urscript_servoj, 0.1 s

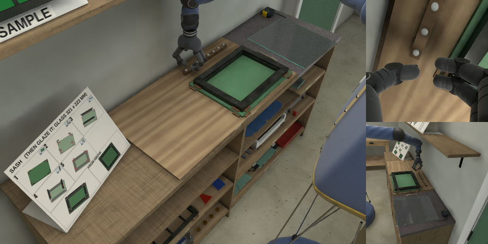R joints 94 37 -116 80 -67 7 -57, 872 -331 75, 0 0 -100, -98 -18 0, 21, tips 0 -23 158, 15 21 160, -15 21 160. Torso joints 827. Base. Camera 163 823 1124, 37 -58 -73, -84 -54 0
servoj([1.6359, 0.6539, -2.0201, 1.4037, -1.1724, 0.1157, -0.9910])
rq_move(220)
set_thumb([0.000, -0.023, 0.158])
set_index([0.015, 0.021, 0.160])
set_middle([-0.015, 0.021, 0.160])
set_torso([0.827])
set_base([0.000, 0.000, 0.0000])

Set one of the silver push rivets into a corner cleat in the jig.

servoj([1.6330, 0.6278, -2.0305, 1.3449, -1.1641, 0.1359, -1.0182])
set_torso([0.825])
set_base([0.000, 0.000, -0.0004])
